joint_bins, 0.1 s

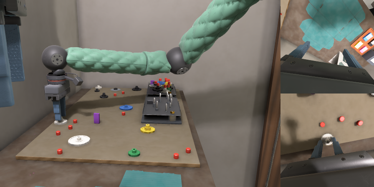R joints 10 46 -6 93 47 -97 32, 676 -600 840, 0 0 -100, 42 91 0, 32. L joints 79 28 -85 103 80 -92 74, 739 -13 1094, 0 0 -100, 0 100 0, 110. Torso joints 835. Base. Camera 693 297 1153, -33 -91 -26, -94 34 0

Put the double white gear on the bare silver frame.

127 128 128 129 128 129 128 0 128 128 128 128 128 128 128 255 128 128 128 128
